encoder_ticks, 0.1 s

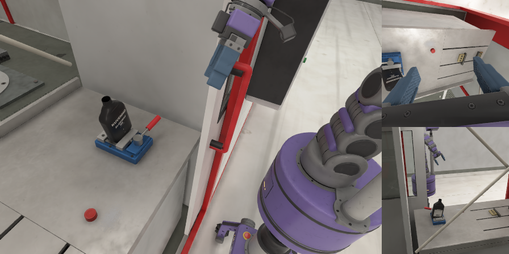R joints -9 -2 2 25 21 24 -10, 397 170 1451, 19 45 -87, -31 87 38, 94. Torso joints 246. Base. Camera 305 577 1697, 22 -69 -69, -92 -38 9
1944,2023,2070,2327,2292,2326,1933,94,246,0,0,2048

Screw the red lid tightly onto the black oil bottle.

1857,2042,2095,2331,2215,2291,1731,94,246,0,0,2048
